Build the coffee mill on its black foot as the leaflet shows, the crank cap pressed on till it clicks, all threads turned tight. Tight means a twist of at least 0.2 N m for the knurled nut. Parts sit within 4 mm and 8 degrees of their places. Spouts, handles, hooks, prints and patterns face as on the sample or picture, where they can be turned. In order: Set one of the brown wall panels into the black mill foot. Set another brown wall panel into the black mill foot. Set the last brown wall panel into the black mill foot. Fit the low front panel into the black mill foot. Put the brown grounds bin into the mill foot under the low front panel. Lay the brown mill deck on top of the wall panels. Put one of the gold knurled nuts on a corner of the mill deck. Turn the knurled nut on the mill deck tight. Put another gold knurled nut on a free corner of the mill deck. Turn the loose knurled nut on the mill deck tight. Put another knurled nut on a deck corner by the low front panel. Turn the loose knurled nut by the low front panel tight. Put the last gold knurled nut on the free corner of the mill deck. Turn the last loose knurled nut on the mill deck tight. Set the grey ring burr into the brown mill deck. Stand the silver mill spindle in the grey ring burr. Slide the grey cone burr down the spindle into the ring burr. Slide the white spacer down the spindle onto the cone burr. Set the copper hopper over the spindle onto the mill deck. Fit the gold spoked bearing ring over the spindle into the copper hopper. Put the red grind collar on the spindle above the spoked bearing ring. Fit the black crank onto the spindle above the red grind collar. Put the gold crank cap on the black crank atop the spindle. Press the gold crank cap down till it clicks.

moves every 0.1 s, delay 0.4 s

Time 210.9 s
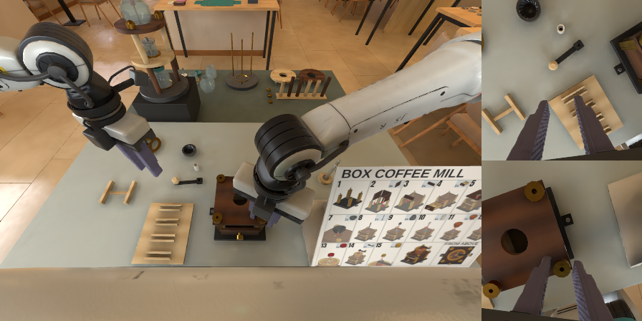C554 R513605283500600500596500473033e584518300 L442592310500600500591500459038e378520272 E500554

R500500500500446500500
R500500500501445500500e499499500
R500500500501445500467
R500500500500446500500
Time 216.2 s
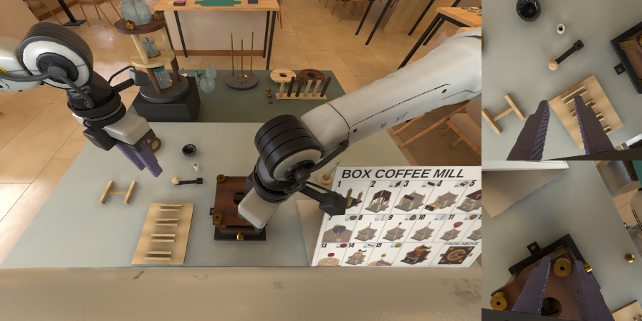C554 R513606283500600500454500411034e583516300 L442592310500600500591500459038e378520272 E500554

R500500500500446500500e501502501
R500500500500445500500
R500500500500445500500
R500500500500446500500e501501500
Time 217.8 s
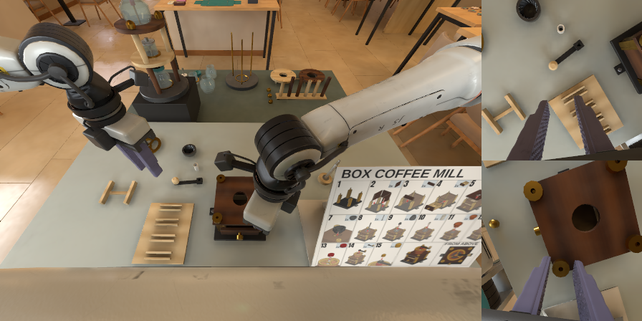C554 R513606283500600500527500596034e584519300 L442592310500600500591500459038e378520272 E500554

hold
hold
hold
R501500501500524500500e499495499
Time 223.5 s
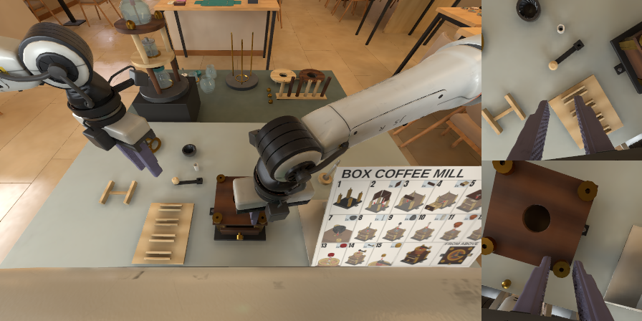C554 R513606283500600500594500535033e584518300 L442592310500600500591500459038e378520272 E500554

R500500500500445500500
R500500500501450500500e499499500
R500500500501469500500
hold
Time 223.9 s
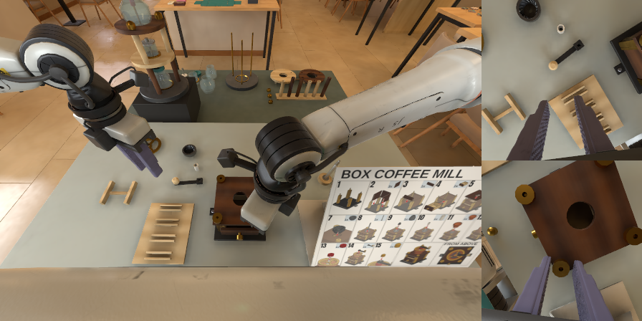C554 R513606283499600500537501593033e584520300 L442593310500600500591500459038e378520272 E500554

hold
hold
R500500501500500500500
hold
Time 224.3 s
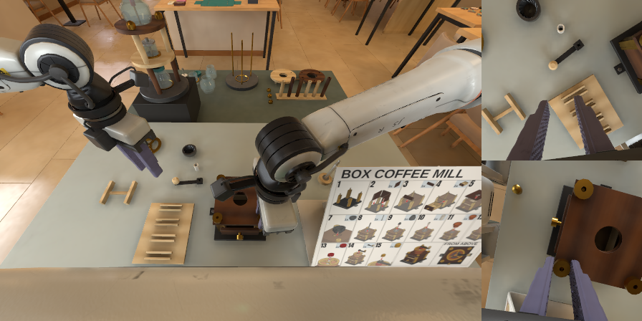C554 R513606282499600500489500599024e584519300 L442592310500600500591500459038e378520272 E500554

hold
R500500501500524500500
R500500501500547500500
R500500501500554500500e500498500
R500500501500555500500
R500500501499555500500e499497499
R500500501499555500500
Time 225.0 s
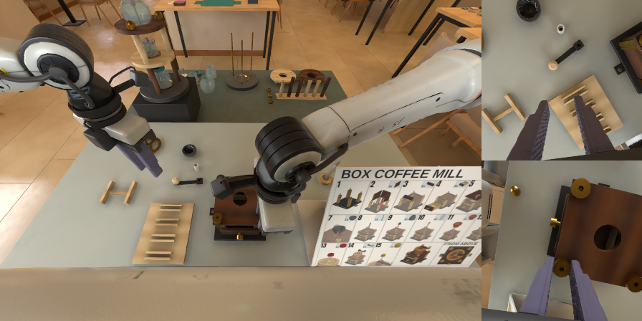C554 R513606282499600500513500599024e584520300 L442592310500600500591500459038e378520272 E500554

R500500501500555500500
R500500501500555500500
R500500501500554500500e500497500
R500500501500554500500
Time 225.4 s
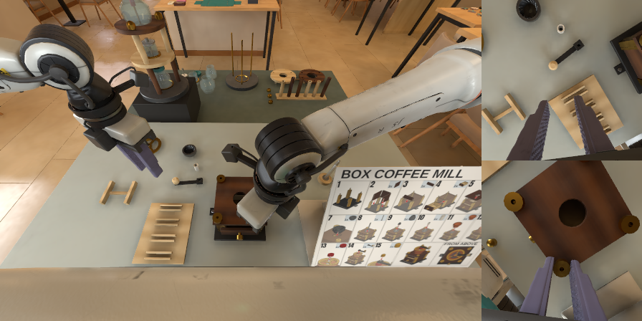C554 R513606283500600500582500557024e584518300 L442592310500600500591500459038e378520272 E500554

R500500501500555500500
R500500501500555500500e499496499
R500500501500554500500
R500500501500554500500
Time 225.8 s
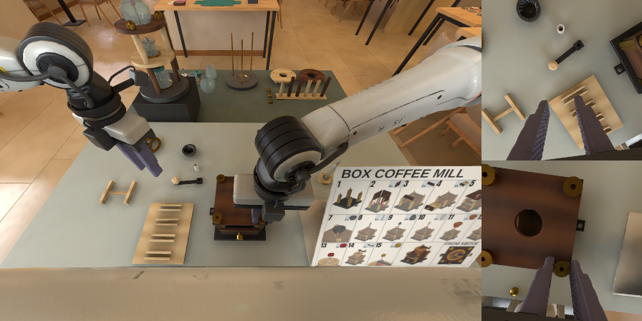C554 R513606283500600500597500477024e584518300 L442592310500600500591500459038e378520272 E500554

R500500501500555500500
R500500501500555500500e499496500
R500500501500554500500
R500500501500554500500
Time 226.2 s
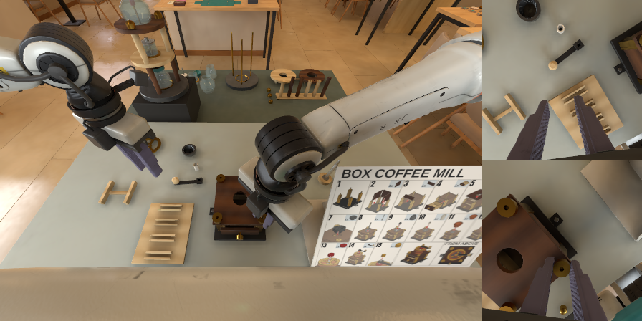C554 R513606282500600500548500412024e584517300 L442592310500600500591500459038e378520272 E500554

R500500501500554500500e499496499
R500500501500554500500
R500500501500555500500
R500500501500555500500
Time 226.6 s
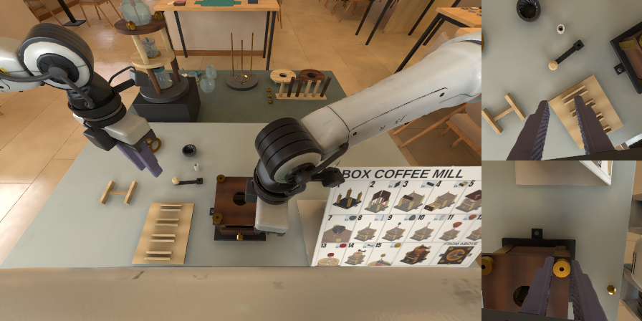C554 R514606282500600500467500406024e583516300 L442593310500600500591500459038e378520272 E500554

R500500501500554500500e499496500
R500500501500554500500
R500500501500555500500e500495499
R500500501500555500510
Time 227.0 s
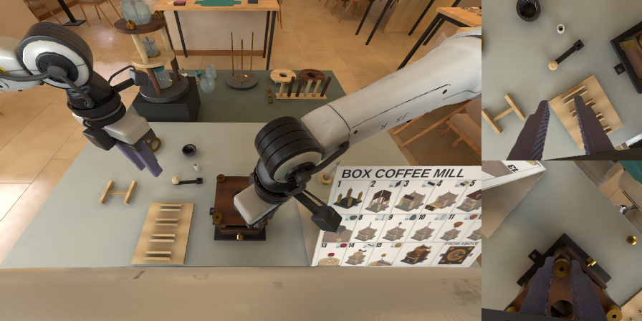C554 R513606282500600500408500461024e583515300 L442592310500600500591500459038e378520272 E500554

R500500501500554500509
R500500501500547500500
R500500501500510500500e500498500
R500500501500470500500
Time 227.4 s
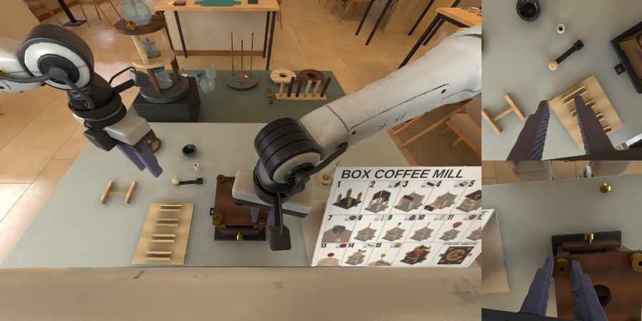C554 R513606282500600500410500543024e582513299 L442592310500600500591500459038e378520272 E500554

R500500500500452500500
R500500500500449500500e501501500
R500500500500449500500
R500500499500449500500
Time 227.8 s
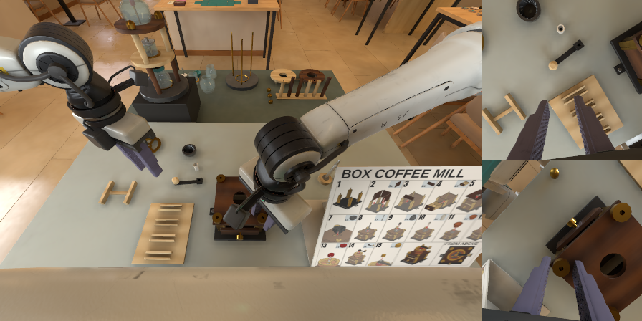C554 R513606283500600500430500572033e582513299 L442592310500600500591500459038e378520272 E500554

R500500499500449500500
R500500500500450500500e501502501
R500500501500450501500
R500501500500449501500
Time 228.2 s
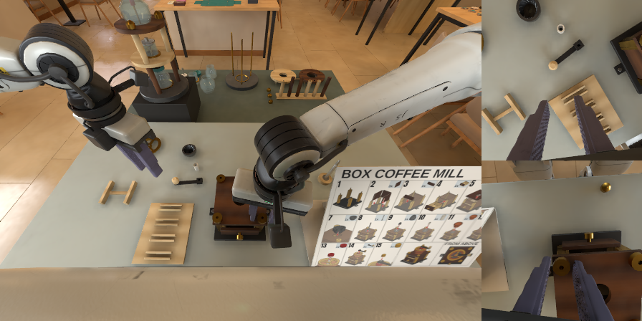C554 R513606283500600500400500502033e583514300 L442592310500600500591500459038e378520272 E500554

R501500500501449500500e501501500
R500500500501449500500
R500500500500449500500
R500500500500450500500e501501500
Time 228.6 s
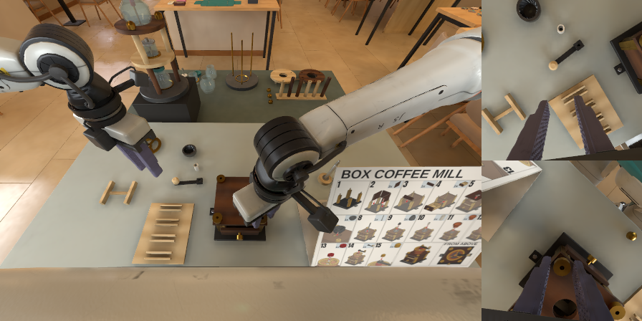C554 R513607283500600499427499432033e583516300 L442593310500600500591500459038e378520272 E500554

R500500500500450500500
R500500500500449500500
R500500500500449500500e500500500
R500500500500450500500
